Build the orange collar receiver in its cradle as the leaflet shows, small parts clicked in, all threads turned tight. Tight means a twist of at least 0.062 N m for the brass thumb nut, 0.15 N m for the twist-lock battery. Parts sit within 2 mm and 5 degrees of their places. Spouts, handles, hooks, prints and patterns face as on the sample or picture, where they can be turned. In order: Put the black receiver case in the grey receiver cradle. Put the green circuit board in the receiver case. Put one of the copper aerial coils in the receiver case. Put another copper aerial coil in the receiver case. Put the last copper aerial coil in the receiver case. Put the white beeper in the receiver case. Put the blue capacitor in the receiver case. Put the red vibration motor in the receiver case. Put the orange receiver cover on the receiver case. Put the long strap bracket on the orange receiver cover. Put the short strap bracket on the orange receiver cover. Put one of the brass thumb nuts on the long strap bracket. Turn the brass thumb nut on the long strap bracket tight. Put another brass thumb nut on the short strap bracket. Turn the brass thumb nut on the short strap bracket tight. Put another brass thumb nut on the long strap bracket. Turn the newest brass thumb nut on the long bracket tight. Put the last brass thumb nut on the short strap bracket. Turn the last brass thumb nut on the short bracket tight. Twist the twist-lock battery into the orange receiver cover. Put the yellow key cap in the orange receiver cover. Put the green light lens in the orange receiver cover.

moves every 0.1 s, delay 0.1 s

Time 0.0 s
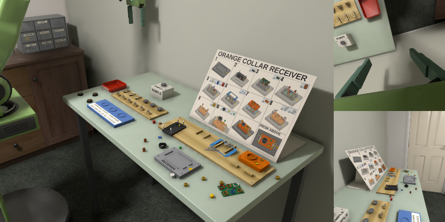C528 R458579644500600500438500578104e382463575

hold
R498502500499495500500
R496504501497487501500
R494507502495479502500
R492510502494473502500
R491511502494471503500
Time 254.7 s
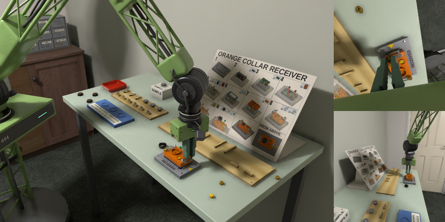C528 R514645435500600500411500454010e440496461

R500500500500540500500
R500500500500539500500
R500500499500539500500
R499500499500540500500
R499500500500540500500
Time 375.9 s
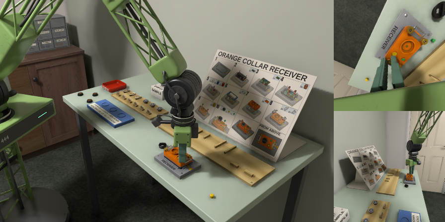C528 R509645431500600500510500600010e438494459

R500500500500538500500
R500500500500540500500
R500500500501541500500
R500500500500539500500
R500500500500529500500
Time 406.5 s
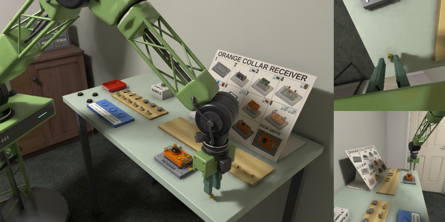C528 R528649401500600500578500562022e447513442

hold
hold
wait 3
R501505500
R501510500
R501512500
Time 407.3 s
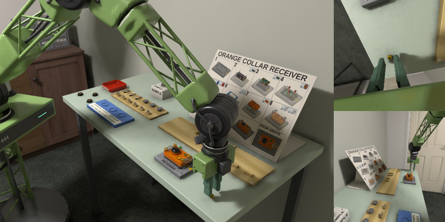C528 R528650401501600500578500562022e447514441

R500509500500499500500
R500506500
R500504500
hold
R500501500500500500478
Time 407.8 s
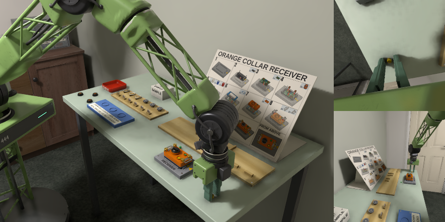C528 R528654401500600500578500563022e449516441

R500500500
hold
hold
hold
hold
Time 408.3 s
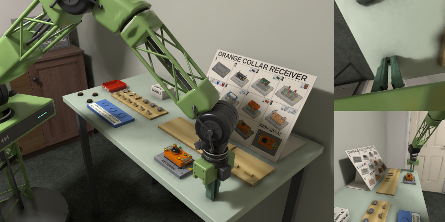C528 R528654401500600500578500563009e449516441

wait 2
R500496500
R500490500
R500479500
R499471502
R493465510
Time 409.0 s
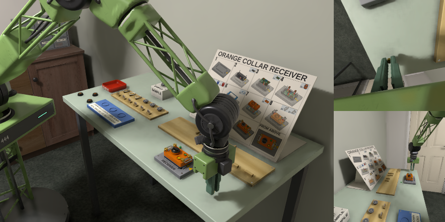C528 R528648401500600500578500563009e447514441

R487466519
R480477529
R476490536500500501500
R474497540
R473499541
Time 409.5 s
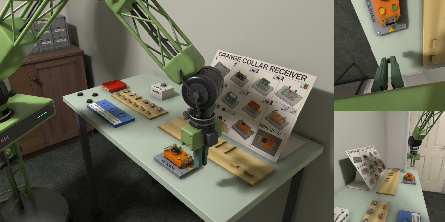C528 R519636415500600500578500563009e439499450

R473501538
R476503535
R482508527
R489511518
R495513509
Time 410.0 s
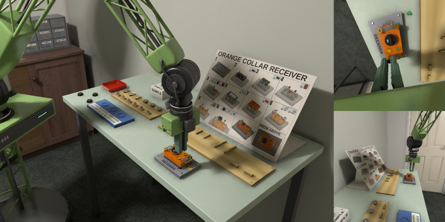C528 R507638433500600500578500563009e434490461

R498511503
R500508500
R500504499
hold
hold
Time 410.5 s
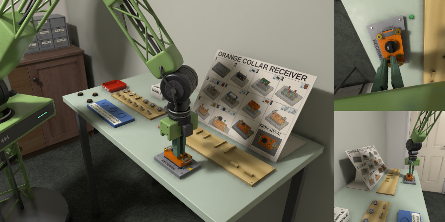C528 R507642435500600500578500563009e436492461

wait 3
R500504500
R500508500
R500510500
R500508500
hold
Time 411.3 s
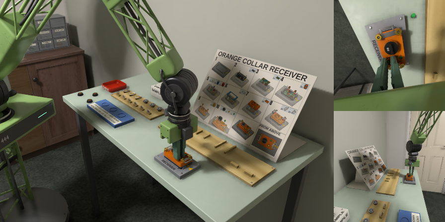C528 R507645435500600500578500563009e437493461

R500505500
hold
hold
R500501500
R500498500
R500497500
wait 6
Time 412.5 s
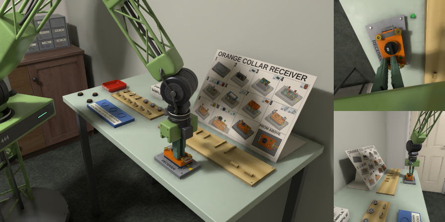C528 R507644435500600500578500563009e437493461

R500501500
R500502500500500500510
R500501500500500500505
hold
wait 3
R500491500
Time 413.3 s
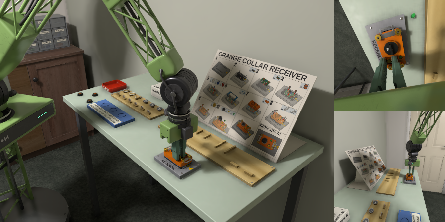C528 R507645435500600500578500563014e437493461

R500483501500502500500
R501479509500511500500
R502482518500520500505
R502489526500528500500
R502495531500534500500
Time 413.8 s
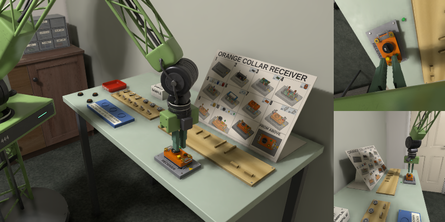C528 R507637438500600500587500550014e433489464

R503499532500536500500
R502501532500536500500
R502508531500535500500
R502517530500534500500
R502524521501524500500
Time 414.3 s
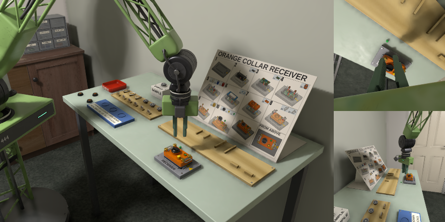C528 R508637455500600500599500488019e435487475

R501525511501513500500
R500521503500505500500
R500515501
R500508500
R500504500
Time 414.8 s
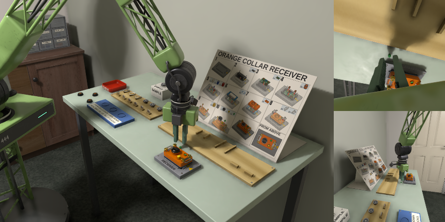C528 R509648461500600500593500464019e441493477

hold
hold
hold
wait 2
R500505500
R500509500
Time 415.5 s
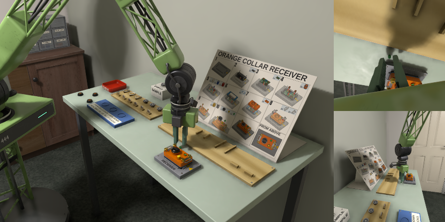C528 R509649461500600500593500464019e442493477

R501511500
R501509501
R500507501
R500504500
hold
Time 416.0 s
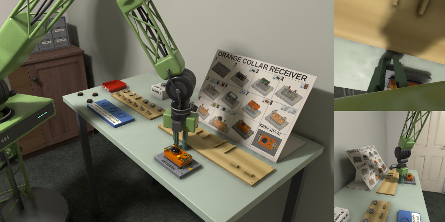C528 R509654462500600500593500464019e444496476

R500500500500501500481
hold
hold
hold
hold
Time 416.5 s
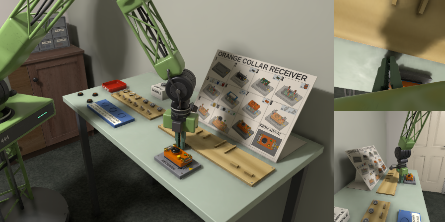C528 R509654461500600500593500463006e445496476

hold
R500497500
R500494500
R500488500
R500481499500499500500
R500470496500494500500
